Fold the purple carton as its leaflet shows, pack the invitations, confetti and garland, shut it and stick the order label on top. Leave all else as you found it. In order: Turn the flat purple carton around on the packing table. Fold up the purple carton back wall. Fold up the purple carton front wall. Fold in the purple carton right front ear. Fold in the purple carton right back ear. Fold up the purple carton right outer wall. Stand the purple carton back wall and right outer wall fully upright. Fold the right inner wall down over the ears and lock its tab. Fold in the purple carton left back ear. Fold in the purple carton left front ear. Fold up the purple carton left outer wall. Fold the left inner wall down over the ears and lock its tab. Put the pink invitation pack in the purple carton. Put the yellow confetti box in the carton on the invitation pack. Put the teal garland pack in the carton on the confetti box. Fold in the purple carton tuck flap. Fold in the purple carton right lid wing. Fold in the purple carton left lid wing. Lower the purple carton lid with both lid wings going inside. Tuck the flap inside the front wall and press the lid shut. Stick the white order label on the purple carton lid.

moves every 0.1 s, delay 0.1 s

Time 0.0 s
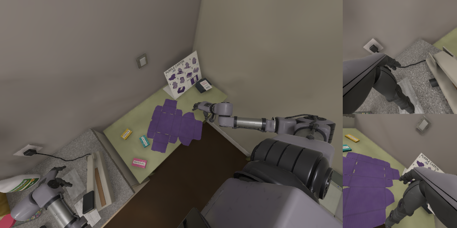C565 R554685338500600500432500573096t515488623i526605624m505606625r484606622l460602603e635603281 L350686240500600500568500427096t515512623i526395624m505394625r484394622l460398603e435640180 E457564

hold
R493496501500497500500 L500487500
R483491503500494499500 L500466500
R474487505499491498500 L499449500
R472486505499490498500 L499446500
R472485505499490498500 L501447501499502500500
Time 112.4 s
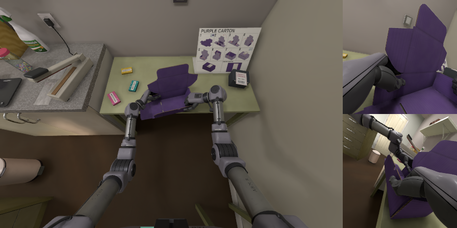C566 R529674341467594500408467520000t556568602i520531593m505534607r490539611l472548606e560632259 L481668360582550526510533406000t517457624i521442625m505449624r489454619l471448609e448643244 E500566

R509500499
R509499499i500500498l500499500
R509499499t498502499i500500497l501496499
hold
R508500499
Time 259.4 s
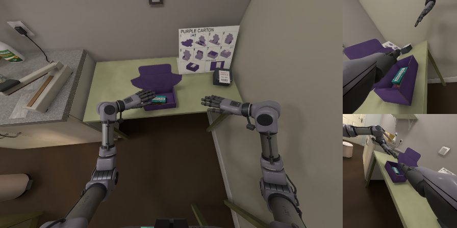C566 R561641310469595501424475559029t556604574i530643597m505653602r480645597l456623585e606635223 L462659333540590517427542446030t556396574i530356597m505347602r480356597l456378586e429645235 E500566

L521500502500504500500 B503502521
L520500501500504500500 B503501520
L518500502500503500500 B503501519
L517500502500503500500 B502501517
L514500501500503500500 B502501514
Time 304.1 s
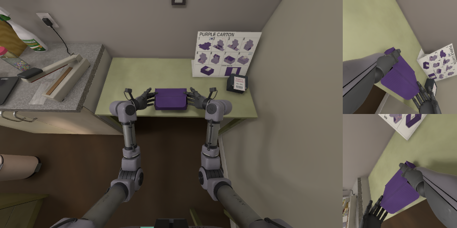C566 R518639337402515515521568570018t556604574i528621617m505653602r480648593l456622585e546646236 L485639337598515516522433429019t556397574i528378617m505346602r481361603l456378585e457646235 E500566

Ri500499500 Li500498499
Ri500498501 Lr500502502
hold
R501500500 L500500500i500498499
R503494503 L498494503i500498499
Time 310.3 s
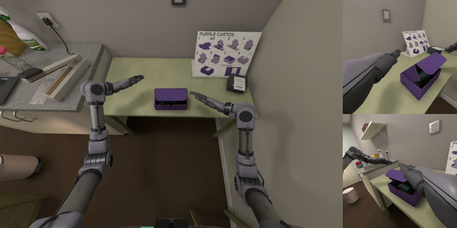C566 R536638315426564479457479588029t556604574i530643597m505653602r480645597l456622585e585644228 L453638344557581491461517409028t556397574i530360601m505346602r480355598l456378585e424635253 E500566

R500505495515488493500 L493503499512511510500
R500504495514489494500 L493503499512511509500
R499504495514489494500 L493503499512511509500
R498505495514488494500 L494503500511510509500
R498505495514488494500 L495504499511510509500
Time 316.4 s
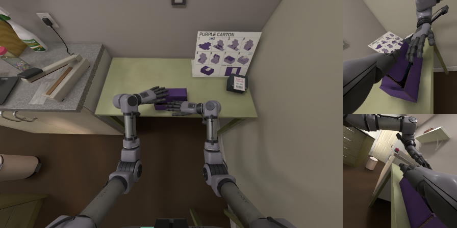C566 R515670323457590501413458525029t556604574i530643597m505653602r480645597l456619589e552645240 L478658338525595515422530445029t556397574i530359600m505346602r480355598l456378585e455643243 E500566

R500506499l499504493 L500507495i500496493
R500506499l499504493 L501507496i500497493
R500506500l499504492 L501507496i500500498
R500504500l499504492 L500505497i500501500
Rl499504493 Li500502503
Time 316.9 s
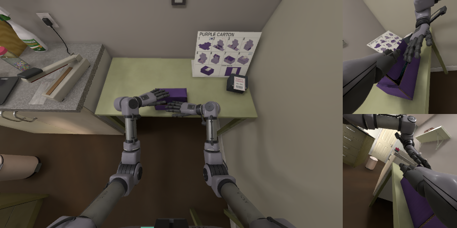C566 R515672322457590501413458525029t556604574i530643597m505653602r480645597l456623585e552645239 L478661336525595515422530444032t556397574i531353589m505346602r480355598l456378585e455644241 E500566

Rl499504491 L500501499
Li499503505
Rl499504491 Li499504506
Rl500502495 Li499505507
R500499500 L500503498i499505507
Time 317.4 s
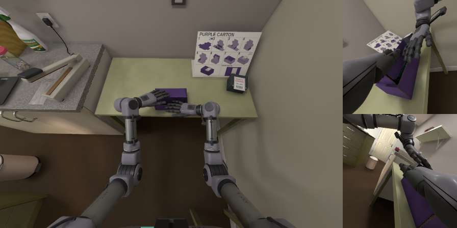C566 R515673322457590501413458526029t556604574i530643597m505653602r480645597l455626578e552645239 L478662336526595515423530444032t556397574i531352590m505346602r480355598l456378585e455644240 E500566

R500500499l500501498 L501506497i499508509
R501501497l500501499 L501509496i499505508
R501501497l500501500 L501509496i499505508
R501501497l500501501 L500509497i499505507
R500501497l500501501 L501509498i499505506
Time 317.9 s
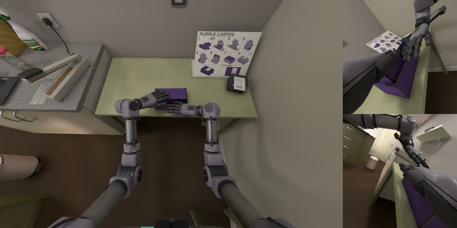C566 R515674321457590501413459526029t556604574i530643597m505653602r480645597l455625579e552646238 L479664334526595516423530444031t556397574i531354593m505346602r480355598l456378585e455645239 E500566

R501500497 L501510497
R500500498l500501500 L501510497i499506506
Li499506507
R500499501l500501499 Li499507507
Rl500501499 L500502500i499506507
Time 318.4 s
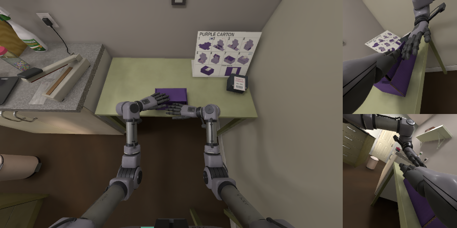C566 R515675319457590501413459526029t556604574i530643597m505653602r480645597l455623583e552646236 L479667333527595516423531445030t556397574i530356595m505346602r480355598l456378585e455646237 E500566

Rl500501499
Rl500501499 Li499506507
R500499498 Li499506506
R500498495
R500499492
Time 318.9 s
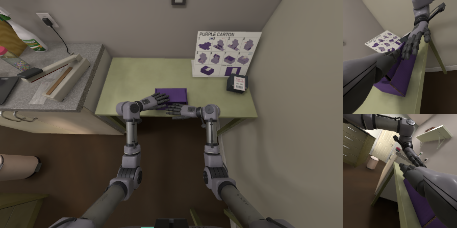C566 R515675319457590501413459525029t556604574i530643597m505653602r480645597l456622585e552646236 L479667333526595516422531445030t556397574i530357597m505346602r480355598l456378585e455646237 E500566

R501499491l500501500 Li499504505
R514498492l500499501 Li499503504
R531494496
R539486500l500499501
R533477502 Li499503503
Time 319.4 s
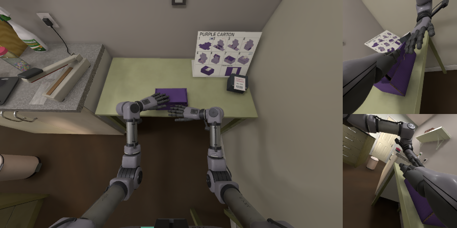C566 R521673316457590501413458526029t556604574i530643597m505653602r480645597l456622585e558648232 L479667333526595515422530445029t556397574i530358598m505346602r480355598l456378585e455646237 E500566

R521474510501499499500 Li499503503
R511476522502498497500
R507484535503497495500 Li500502502
R506493542503497493500
R507500543504496492500 Li500502502
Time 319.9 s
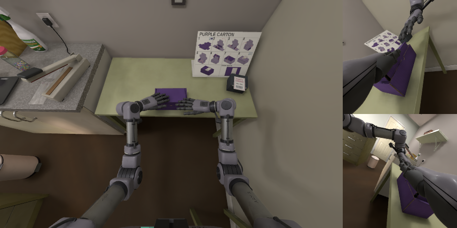C566 R532663324461592502411461523029t556604574i530643597m505653602r480645597l456622585e567643242 L479667333526595516422530445029t556397574i530358599m505346602r480355598l456378585e455646237 E500566

R507501543504496492500 Li500501501
R505504530503498495500 L500503500
R503507514 L500505500
R501511500 L500507498
R500512498 L500508497
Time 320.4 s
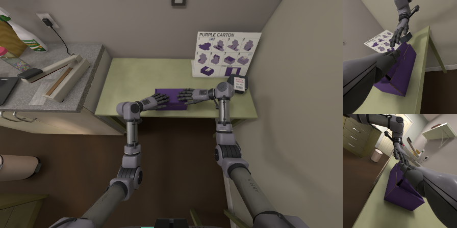C566 R535664341469595505406469517029t556604574i530643597m505653602r480645597l456622585e564633258 L479668333526595516422530445030t556397574i530357597m505346602r480355598l456378585e455646236 E500566

R500512499 L500508499
R500511500 L500508499
R500511499 L500508498
R500510499 L500508499
R500510500 L500508499
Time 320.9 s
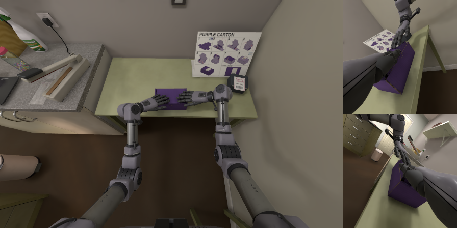C566 R535670341469595505406469517029t556604574i530643597m505653602r480645597l456622585e564633258 L479671333526595516422530445030t556397574i530356596m505346601r480355598l456378585e455646236 E500566

R500511500 L500508499m500501501
R500511500 L500507499
R500510500 L500507500m500502502
R500507499 L500506499
R500504499 Lm500502502
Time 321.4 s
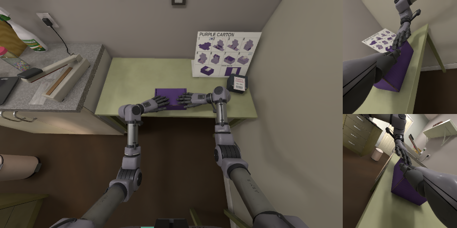C566 R535675341469595505407469517030t556604574i530643597m505654601r480645597l456622585e563633258 L479675333526595516422530445030t556397574i530358598m505346601r480355597l456378585e455647235 E500566

Rr500499501 Lm500502503
Rm500498502 Lr500501500
Rr500499502
Rm500497503 Li500501501r500501501
Rr500498502 Lr500501502
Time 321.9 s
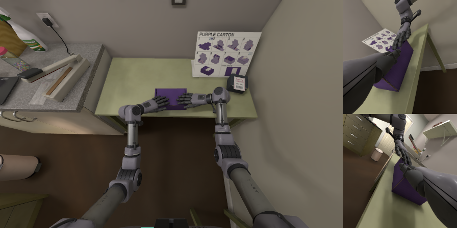C566 R535676341469595506407468517030t556604574i530643597m505655600r480646596l456622585e564633258 L479675333526595516422530445030t556397574i530358598m505345601r480355596l456378585e455647235 E500566

R500501499r500497504 L500501500
R500494499m500497504r500497503 L500493500i499500500m500503503
R500485499m500497504r500498501 L500484499r500502502
R500479500m500498502 L500477500i500499499m500502503r500501501
R500477501m500501499r500502498 L500475501m500499499r500500499
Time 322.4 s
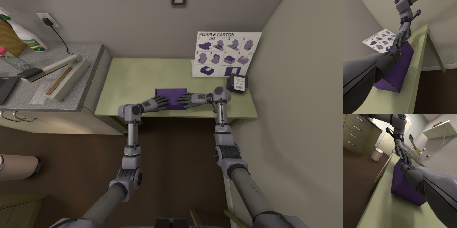C566 R535673341469595506407469517029t556604574i530643597m505652604r480643600l456622585e563634258 L479672332526595516422530445028t556397574i530358598m505348604r480356598l456378585e455646235 E500566

R500484501m500502498 L500483501r500499499
R500493500m500502498
Lm500501500
Lm500497496
L499499500m500496495
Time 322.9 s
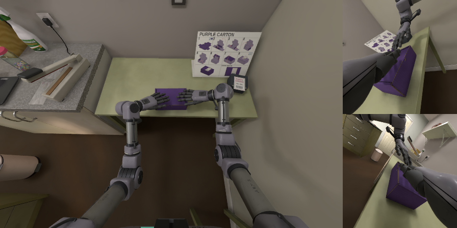C566 R535666341470595505406469517029t556604574i530643597m505653602r480645598l456622585e564633258 L479666332525596515422529445028t556397574i530357597m505351607r480355597l456378585e456646237 E500566

R506495498501503501500 L485493498
R514488494501507502500 L467486494
R519485490501509503500 L454482492
R519485489501509503500 L452481491
R519484490501509503500 L454480490
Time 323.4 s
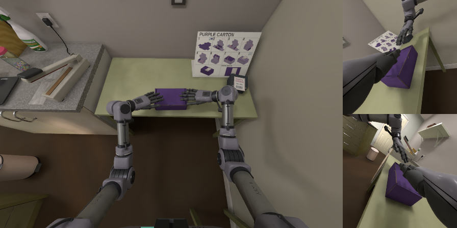C566 R540662339468594509409467524030t556604574i530643597m505653602r480645598l456622585e568636253 L468661331525596515422529445028t556397574i530357597m505350606r480355598l456378585e444647236 E500566

R520483491501510504500 L455478487498500499500
R519484491501510504500 L462476480495500498500
R520485490501510503500 L468473473493500497500
R520484490501510503500 L475472467491501496500
R519485491501509503500 L480473465490501496500
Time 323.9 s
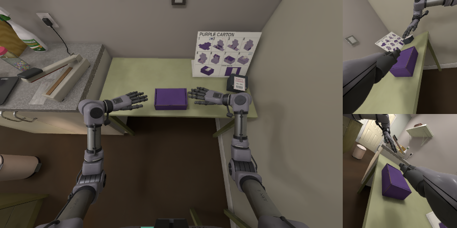C566 R550654334465592517416461539030t556604574i530643597m505653602r480645598l456622585e581640242 L447648322527596510423528443028t556397574i530357597m505350606r480355598l456378585e413642231 E500566

R513489494501506503500 L487481475493501497500
L494491489
R501499500 L500499498499500499500
hold
hold
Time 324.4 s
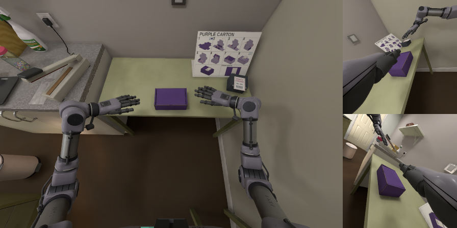C566 R555649332463590521422457545030t556604574i530643597m505653602r480645598l456622585e589640236 L441641311531595501423526442028t556397574i530357597m505350606r480355598l456378585e395633225 E500566

Rt507495502i500497504m500499501
Rt521474516i498487514m500492508r500496504l500499501
Rt518445535i497478520m500479516r502486513l501496505
Rt489420545i497472520m500467519r502479517l502490511
Rt444410534m500469513r503468518l504481516
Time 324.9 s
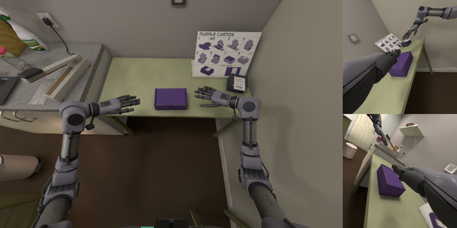C566 R555649332463591521422457545043t575580590i529631610m505644611r480640603l456621587e589640236 L441641311531595501423526441028t556397574i530357597m505350606r480355598l456378585e395633225 E500566

Rt443436516m500477507l503487511
Ri499492504m500486503r502485506
Rt486487497i499493503l500498501
Rt495495498l501497502
Rt497498499i500498501l501497502
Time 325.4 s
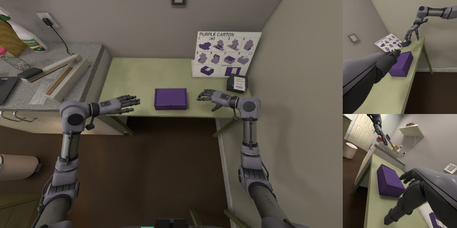C566 R555649332463591521422458545096t518490624i526608624m505608625r484607622l460605601e589640236 L441641311531595501423526441028t556397574i530357597m505350606r480355598l456378585e395633225 E500566

Rl501497502 B500501498
Rl500499500 B503503490
B508508476
Rl500501500 B513513459
Rl500499501 B518518444
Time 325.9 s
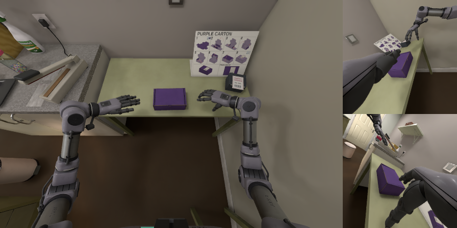C566 R555649331463591521422458545096t515487623i526606624m505607625r484607622l460601603e589640236 L441641311531595501423526441028t556397574i530357597m505350606r480355598l456378585e395633225 E500566

B521520435
Rl500501500 B523522428
Rl500501499 B524523425
B524523425
B522521431
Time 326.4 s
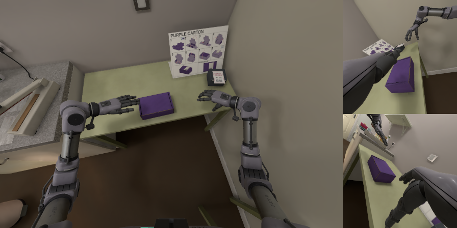C566 R555649331463590521422457545096t515487623i526606624m505607625r484607622l460601604e589640236 L441641311531595501423526442028t556397574i530357597m505350606r480355598l456378585e396633225 E500566

B519519439
B515515451
B511511465
B506506480
hold
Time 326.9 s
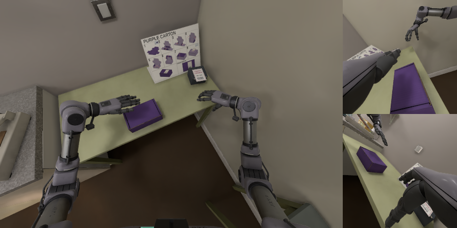C566 R555649332463590521422457545096t515488623i526606624m505607625r484607622l461599605e589640236 L441641311531595501423526442028t556397574i530357597m505350606r480355598l456378585e396633225 E500566

hold
hold
Lm500501500
Lm500497496
Lm500496495
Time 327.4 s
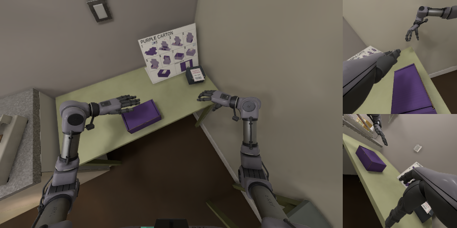C566 R555649332463591521422458545096t515488623i526606624m505607625r484607622l461599605e589640236 L441641311531595501423526441028t556397574i530357597m505351607r480355598l456378585e395633225 E500566

L500500500
hold
hold
R501502509502504502500t500507502i500497501m500496500r500496500l501496502
R501505517505508504500t500510502i499493501m500493500r501493500l502493503
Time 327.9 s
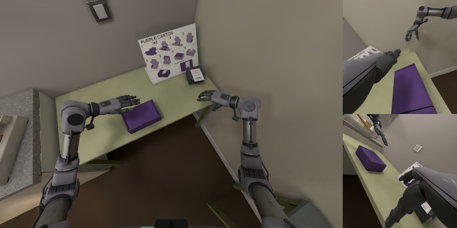C566 R555649332463590522422457545096t515488623i526605624m505607625r484607622l461599605e589640236 L441641311531595501423526441028t556397574i530357597m505350606r480355598l456378585e395633225 E500566

R501506521506511505500t500513501i499491501m500490500r501490500l502491504
R501506521506511505500t500511500i499490500m500489500r501490500l502491502
R501505522507511504500t500507500i499490500m500489500r501490500l502492501
R501505522507510504500i499490500m500489500r501490500l502491500
R501506522506511505500t500501498i499490500m500489500r501489500l502491500
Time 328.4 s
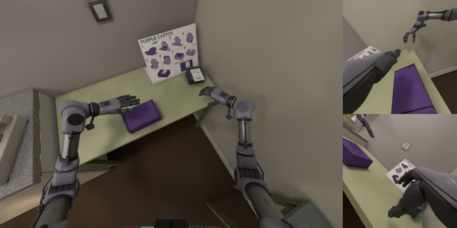C566 R556652343461584538435446554071t515504626i524590626m505591625r485591622l464583610e585642236 L441641311531595501423526441028t556397574i530357597m505350606r480355598l456378585e395633225 E500566

R501506521506511505500t500505500i499490500m500489500r501489500l502490500
R501506521506511504500t500508500i499489500m500489500r501489500l501496500
R500506521507510504500t500510500i499489500m500489500r501489500l501496500
R500506522507510504500t500510500i500495500m500495500r500495500l501497500
R501506522506511505500t500510500i500495500m500495500r500495500
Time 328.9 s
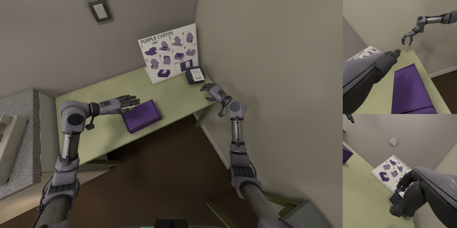C566 R556655355463576554450435558045t515513625i523573626m505573625r487574622l467573610e579643237 L441641311531595501423526441028t556397574i530357597m505350606r480355598l456378585e395633225 E500566

R501505521506511505500t500503500i500498500m500499500r500496500
R501505522506511505500t500509498i499491498m500495499
R500505522506511504500t500501500i500498500m500498500
R500506522506511504500t500504500 L500500500
R499506522507511505500t501510498i500497499m500498499
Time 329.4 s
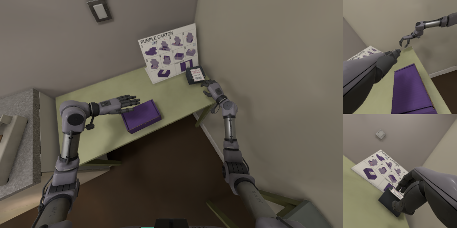C566 R557657367469567568468425558031t515522624i522567625m505569625r487569622l467571610e573643240 L441641311531595501423526441028t556397574i530357597m505350606r480355598l456378585e395633225 E500566

R500506522507510505500t502524493i499489497m500494498
R500506521506510504500t500499500i500502500m500501500
R501505520505510504500
R500504513503507503500 Lm500501500
Lm500497496
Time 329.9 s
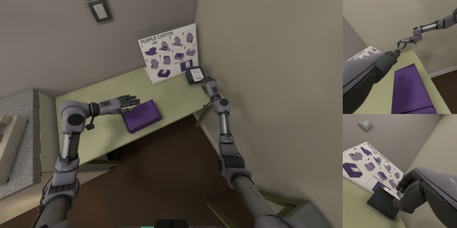C566 R557660378477557579484418554026t516527623i522568625m505569625r487569622l467571610e569640247 L441641311531595501423526441028t556397574i530357597m505350606r480355598l456378585e395633225 E500566

R500500500 Lm500496495
hold
R500500501
R496504507
R493508513
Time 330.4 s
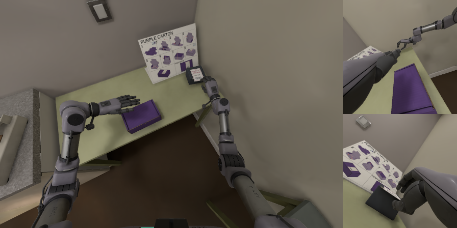C566 R557660379477556580485417554030t515524624i522569625m505570625r487569622l467571610e569640248 L441641311531595501423526441028t556397574i530357597m505350606r480355598l456378585e395633225 E500566

R491507517
R492505519
R493502520
R495501519
R497500512
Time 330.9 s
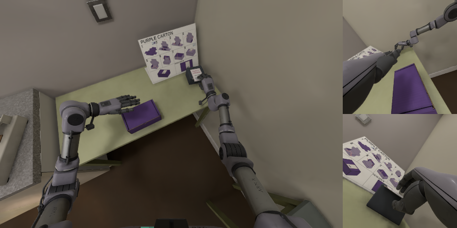C566 R553663388477556580485417554030t515524624i522569625m505570625r487569622l467571610e569632259 L441641311531595501423526441028t556397574i530357597m505350606r480355598l456378585e395633225 E500566

hold
hold
hold
hold
R500499501
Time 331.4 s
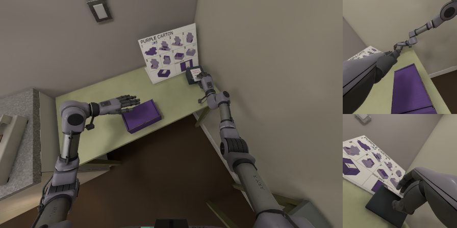C566 R552663390477556580485417554030t515524624i522569625m505570625r487569622l467571610e569627264 L441641311531595501423526441028t556397574i530357597m505350606r480355598l456378585e395633225 E500566

Rt500502500i500497500m500497500r500496500l501497500
Rt500504500i500496500m500496500r501494500l501495500
Ri500496500m500495500r501494500l501495500
Rt500503500i500495500m500495500r501494500l501495500
Rt500503500i500496500m500495500r501494500l501494500
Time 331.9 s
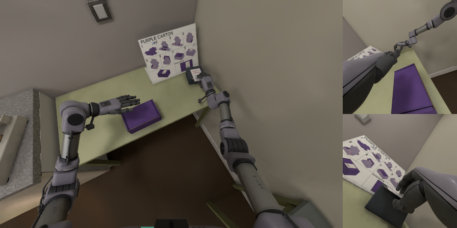C566 R553663391477556580485417554022t516528624i522565625m505565625r488563622l468566610e569627264 L441641311531595501423526441028t556397574i530357597m505350606r480355598l456378585e395633225 E500566

Ri500495500m500495500r501494499l501494500
Rt499503500i500495500m500495500r501494499l501494500
Rt499503500i500495500m500495500r501494500l501494500 Lm500501500
Rt500503500i500495500m500495500l501494500 Lm500497496
Rt500504500i500495500m500495500r500496500l501495500 Lm500496495
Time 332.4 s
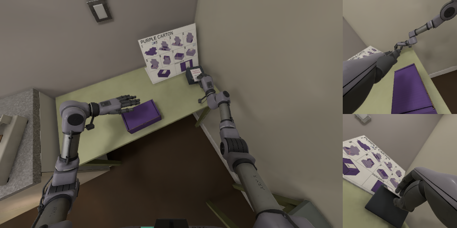C566 R552663391477556580485417554011t515532624i521558625m505557625r489554622l470557610e569627264 L441641311531595501423526441027t556397574i530357597m505352608r480355598l456378585e395633225 E500566

Rt500504500i500495500m500495500r500500499
Rt500504501i499495500m500501500
Rt500504500i500499499r500501500
R500502499500500500500t501503499i500497499m500497499l501496500
Rt501507497i500494497
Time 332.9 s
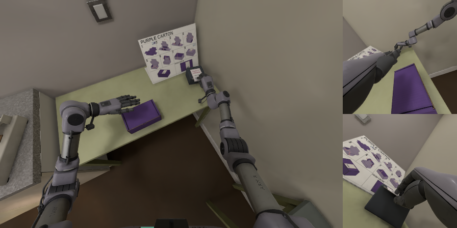C566 R552663391477556580485417554005t515536625i521555626m505556626r489553621l471553610e569627264 L441641311531595501423526441028t556397574i530357597m505350606r480355598l456378585e395633225 E500566

R500501500t501508497i499492497m500495498r500499500
Rt501508497m500495498
Rt501508498r500498499
Rt501507498i499493497
Ri499492497m500495498
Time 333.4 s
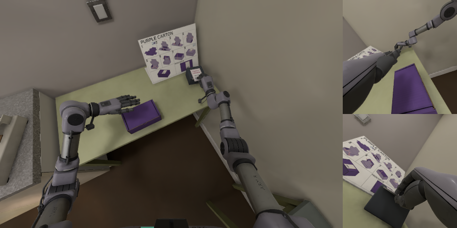C566 R552662391477555580485417553001t515538623i521554625m505555626r489552621l472549610e569627264 L441641311531595501423526442028t556397574i530357597m505350606r480355598l456378585e395633225 E500566

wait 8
R500501499
R500496498
R500492497
R501489497
R501488496t500507498m500496499
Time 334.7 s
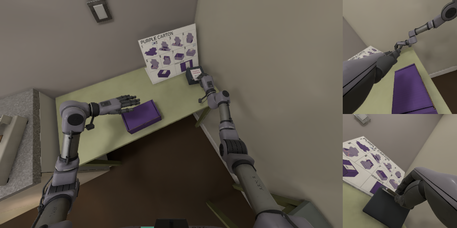C566 R552660390477556580485417554000t515539623i521552625m505553625r489552621l472549610e568629262 L441641312531595501423526442028t556397574i530357597m505350606r480355598l456378585e395633225 E500566

R501487498m500497499
R500480499 Lm500501500
R500466498m500496498 Lm500497496
R500455498 Lm500496495
R501449497
